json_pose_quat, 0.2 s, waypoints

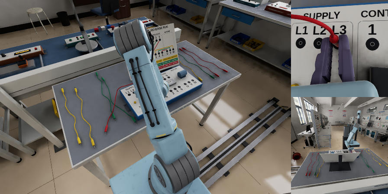R 537 -145 868, 82 14 -56, 17 -99 1, 10. Base. Head -32 49. Camera 6 144 1481, 56 -34 -76, -52 -85 0
{"arm": {"position": [0.537, -0.145, 0.868], "rotation": [0.038, -0.880, -0.078, -0.467], "gripper": 0.010}, "base": [0.000, 0.000, 0.000], "head": [-0.553, 0.859]}

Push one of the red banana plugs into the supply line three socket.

{"arm": {"position": [0.537, -0.145, 0.864], "rotation": [0.037, -0.882, -0.078, -0.463], "gripper": 0.000}}
